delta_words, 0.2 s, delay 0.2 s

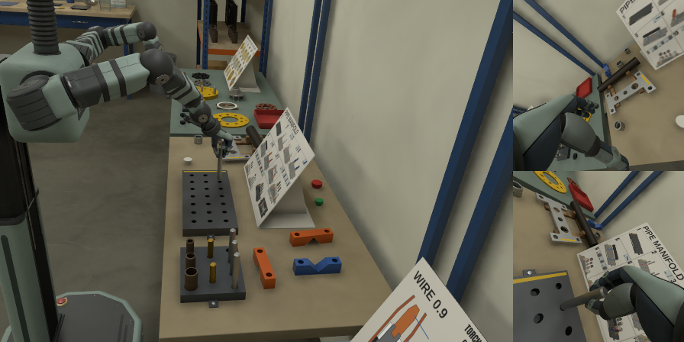R -72 666 1384, -1 100 2, 78 0 62, 8, tips 13 30 104, 20 53 105, 5 48 105, -8 36 47. L -255 556 1661, 0 100 0, -83 0 -55, 81, tips 13 10 103, 18 -89 104, 3 -89 105, -11 -90 102. Base. Camera 808, 4 46 89, 100 -8 0

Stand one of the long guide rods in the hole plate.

R right 1 down 1 close 8t501510497i499494498m500497498r500500501 L away 1 tipaway 0 B500500500
